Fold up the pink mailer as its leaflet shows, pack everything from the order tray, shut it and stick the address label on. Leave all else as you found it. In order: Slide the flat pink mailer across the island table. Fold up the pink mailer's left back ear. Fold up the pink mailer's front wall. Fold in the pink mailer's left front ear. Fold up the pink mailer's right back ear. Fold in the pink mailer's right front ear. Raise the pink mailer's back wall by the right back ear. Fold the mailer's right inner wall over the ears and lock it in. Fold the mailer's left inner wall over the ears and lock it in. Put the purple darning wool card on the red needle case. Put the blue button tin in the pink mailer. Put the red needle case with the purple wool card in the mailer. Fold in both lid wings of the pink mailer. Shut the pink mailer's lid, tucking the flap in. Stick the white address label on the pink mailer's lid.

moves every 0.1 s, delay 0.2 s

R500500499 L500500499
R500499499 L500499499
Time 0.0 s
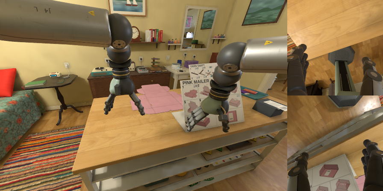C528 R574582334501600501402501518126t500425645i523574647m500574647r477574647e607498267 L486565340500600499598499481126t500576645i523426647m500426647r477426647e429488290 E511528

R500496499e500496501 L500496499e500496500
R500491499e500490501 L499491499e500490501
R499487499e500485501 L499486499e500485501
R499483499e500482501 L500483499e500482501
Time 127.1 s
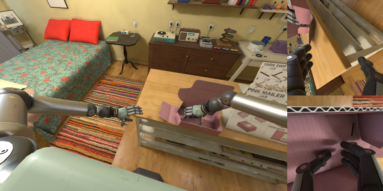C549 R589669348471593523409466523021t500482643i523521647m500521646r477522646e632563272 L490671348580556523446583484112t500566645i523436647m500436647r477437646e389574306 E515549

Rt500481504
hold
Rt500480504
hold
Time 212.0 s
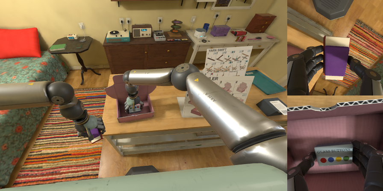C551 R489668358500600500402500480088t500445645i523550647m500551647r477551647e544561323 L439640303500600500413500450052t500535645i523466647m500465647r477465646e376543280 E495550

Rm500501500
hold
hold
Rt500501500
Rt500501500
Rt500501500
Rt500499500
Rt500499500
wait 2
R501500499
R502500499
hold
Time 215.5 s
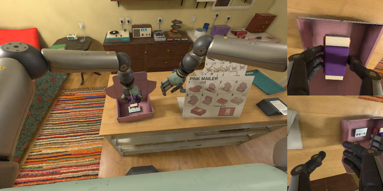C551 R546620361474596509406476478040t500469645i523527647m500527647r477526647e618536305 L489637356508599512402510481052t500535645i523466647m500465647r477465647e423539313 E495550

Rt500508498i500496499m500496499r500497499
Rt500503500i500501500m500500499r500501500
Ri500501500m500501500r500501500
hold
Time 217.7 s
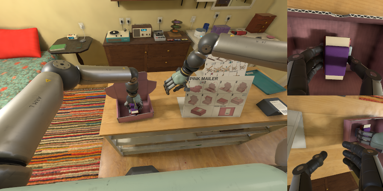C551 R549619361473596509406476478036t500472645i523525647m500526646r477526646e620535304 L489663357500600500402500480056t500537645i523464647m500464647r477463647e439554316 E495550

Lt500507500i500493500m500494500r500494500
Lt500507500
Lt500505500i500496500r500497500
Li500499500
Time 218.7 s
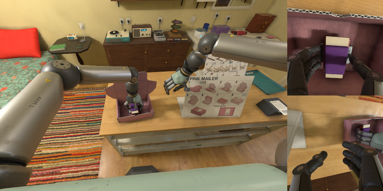C551 R549619361473596509406476476036t500472645i523525647m500526646r477526646e620535304 L489662357500600500402500480069t500544645i523458647m500458647r477458647e439554316 E495550

R490493498509475498500 L496456485512502492500t500488500i500511500m500511500r500511500
R490494499509475498500 L490463487511510495500t500492500i500507500m500507500r500507500e458476487
R491494499509475498500 L483472490508519499500t500495499i500502500m500503499r500503499e468476487
R492495500509476498500 L478478492506524502500t500498500i500501500m500502500r500502500e474478487
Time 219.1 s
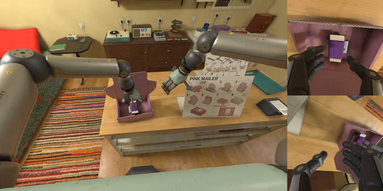C551 R545616361473596511421484440036t500472645i523525647m500526646r477526646e619534305 L488643353509598515402512484049t500534645i523468647m500468647r477468647e423544313 E495550

R492495500509476498500 L475481492505525504500t500496500i500504500m500504500r500504500
R492494499509475497500e496491501 L473481492505526504500t500496500i500502500m500502500r500502500
R492494499509476498500e495491501 L472481492505525504500t500491498i500505499m500505499r500505499
R492495501509476498500 L472481493506525504500t500498500i500502500m500502500r500502500
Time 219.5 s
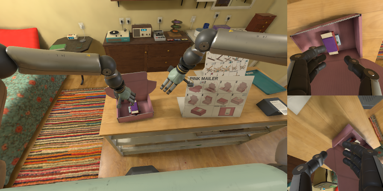C551 R541614361472595513449497414036t500472645i523525647m500526646r477526646e618531305 L478632350512597521403508521041t500530645i523471647m500472647r477472647e410534307 E495550

R492496501509476498500 L473482493506525504500t500497500i500502500m500502500r500502500
R492496502509476498500 L474481493506525504500t500502500r500500501
R492497503509476498500 L474481493506526504500t500502500r500499500
R490496507507479498500 L473481492506526504500
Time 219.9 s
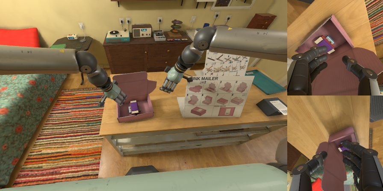C551 R538611362470594515483510402036t500472645i523525647m500526646r477526646e616528306 L467624347516596525417499556034t500526645i523473647m500474646r477474647e397527298 E495550

R486496513505485499500 L473482492505525504500e476490472
R481498524503491500500 L474482495505525505500
R478501534 L477483498506525505500
R476502541 L480486504505522503500
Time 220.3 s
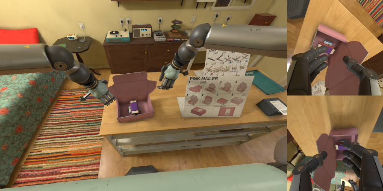C550 R533609367468593515511520403036t500472645i523525647m500526646r477526646e613526308 L455615345520594527445488583036t500528645i523474647m500474646r477474647e385524285 E495550

R477503538e460500519 L484489513504517502500r500501500
R486502523 L492494527502510502500
L499498539
L505501545e525497528
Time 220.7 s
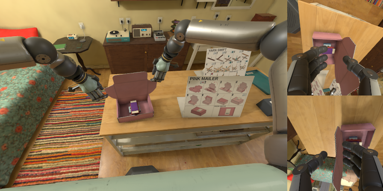C551 R523610384468594515513520403036t500472645i523525647m500526646r477526646e597527317 L447609349524593527473480594036t500528645i523474647m500474646r477474647e379522278 E495550

L506502545e527498528
L503502528
hold
hold
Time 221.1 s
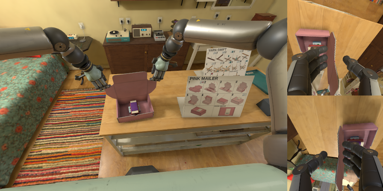C551 R523610384468593515513520403036t500472645i523525647m500526646r477526646e594526318 L448609367524594526474480595036t500528645i523474647m500474646r477474647e388521288 E495550

hold
hold
hold
R501501500 L500501500
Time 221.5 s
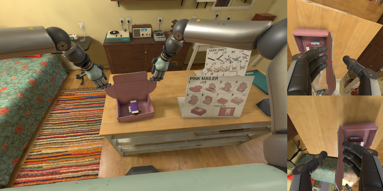C551 R523610384468593515513520403036t500472645i523525647m500526646r477526646e595526318 L448609368524593526474480594036t500528645i523474647m500474646r477474647e390521290 E495550

R501501500
R501501500 L501500499
hold
hold
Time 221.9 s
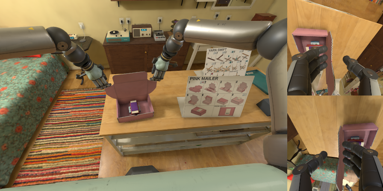C551 R523610385468593515513520403036t500472645i523525647m500526646r477526646e594526318 L448610368524593526474480594036t500528645i523474647m500474646r477474647e390521290 E495550

hold
R502517496502502500500 L499517497502500500500
R504532494503503500500t500502500i500498500m500499500r500499500 L498533496503500501500t500499500i500502500m500501500r500502500
R504535495t500505500i500496500m500495500r500496500 L499535497t500496500i500505500m500505500r500505500
R502528498t500505500i500495500 L500527499501500500500
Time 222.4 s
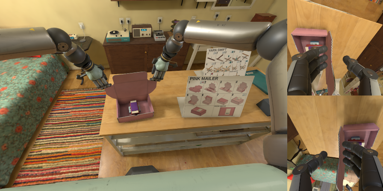C551 R524615384468593517511522403036t500472645i523525647m500526646r477526646e597530318 L448615368523593528474478594036t500528645i523474647m500474646r477474647e389525290 E495550

R501520499t500505500i500495500m500495500r500496500 L500520499t500496500i500505500m500505500r500505500
R500512499t500505500i500496500m500495500r500496500 L500513499t500496500i500505500m500504500r500504500
R500506498t500501500i500499500m500500501r500501500 L500506499t500496500
Rt500507498i500497499m500497499r500497499 Lt500498500i500501500m500501500
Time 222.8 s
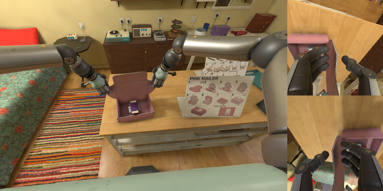C551 R524626383468593518510523403026t500477645i523520647m500521646r477522646e597535319 L448625368523593529474477594027t500524645i523479647m500480646r477480647e389530292 E495550

Rt500502500i500499500m500499500r500499500 Lt500491498i500504499m500505499r500505499
Rt500503500i500497500m500497500r500496501 Lt500498500i500502500m500502500r500502500
Rt500503501i500496501m500496501r500497501 Lt500496500i500505500m500504500r500505500
Rt500504500i500496500m500495500r500496500 Lt500498501m500504500r500504500
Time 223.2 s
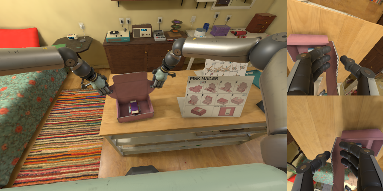C551 R524627383468593518510523403020t500481644i523518646m500519646r477520646e597536319 L448626368523593529474477594021t500520644i523482646m500482646r477482646e389530292 E495550

Rt500505500i500495500m500494500r500494500 Lt500497501i500504500m500504500r500505500
Rt500505500i500494500m500494500 Lt500496500i500505500m500504500r500505500
Rt500505500m500494500r500495500 Lt500496500m500504500r500504500
Rt500505500i500495500m500494500r500494500 Lt500495500i500505500m500504500r500505500
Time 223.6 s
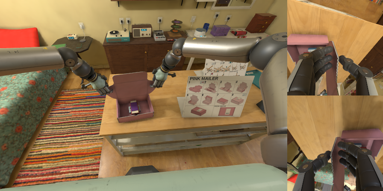C551 R524627383468593518510523403012t500484645i523514647m500514647r477516647e597536319 L448626368523593529474477594012t500517645i523486646m500487646r477487646e389530292 E495550

Rt500505500i500494500m500494500r500494500 Li500505500m500504500r500505500
Rt500499500i500494500m500495500r500494500 Lt500496500i500505500m500504500r500505500
Rt500502499i500499499m500498499r500499499 Lt500498500i500505500m500504500r500499500
Rt500513494i500494497m500493496r500495497 Lt500498499i500501499m500501500r500502499
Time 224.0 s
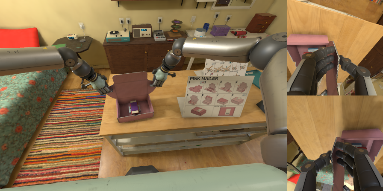C551 R524627383468593519510523403001t500489645i523508647m500508648r477509647e597536319 L448626368523593529474477594003t500512645i523492647m500491646r477492647e389530292 E495550

Rt500525486i500490494m500488493r500489494 Lt500486493i500506496m500505497r500508496
Rt500530481i500486493m500484492r500485493 Lt500476487i500512494m500511495r500514494
Ri500486493 Lt500471482i500515493m500514493r500517492
Lt500473483i500515493m500514493
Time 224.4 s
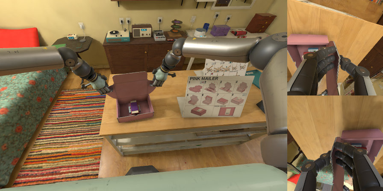C551 R524627383468593518510523403000t500490645i523506646m500506647r477507646e597536319 L448626368523593529474477594001t500511645i523493646m500493646r477493647e389530292 E495550

Rt500527483m500484492 Lt500473483i500515493
hold
hold
hold
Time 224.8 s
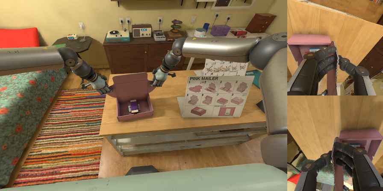C551 R524627383468593518510522403000t500491644i523506646m500506646r477506646e597536319 L448626368523593529474477594000t500509644i523494646m500494646r477494646e389530292 E495550

R500500499
R500499499 L500500498
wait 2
R500500498
hold
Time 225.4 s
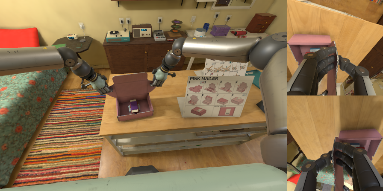C551 R524626383468593518510522403000t500491644i523506646m500506646r477506646e597535319 L448626368523593529474477594000t500509644i523494646m500494646r477494646e389530292 E495550

R500500499
R500500498500502500500 L500500498500498500500
R500500494497513500500 L502500495497487499500e504497503
R500500490494524499500 L504500491494475498500
R499501488493529500500 L506501489494470497500
